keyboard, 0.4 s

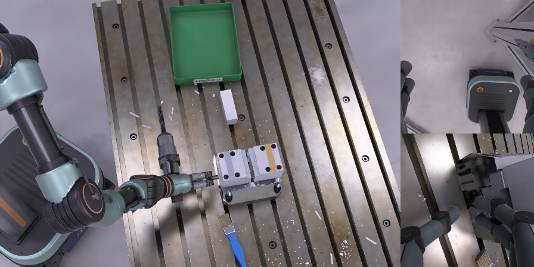R 14 1578 549, 65 67 36, 74 -67 -9, 17, tips 0 -17 145, 12 17 146, -12 17 147. L -510 1488 1265, 0 100 0, 83 0 -56, 126, tips 0 75 145, 12 -74 147, -12 -74 147. Camera 1630, 0 92 40, 100 0 0

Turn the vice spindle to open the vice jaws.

R> s1 k11 l2 x15 middle 0 -1 0
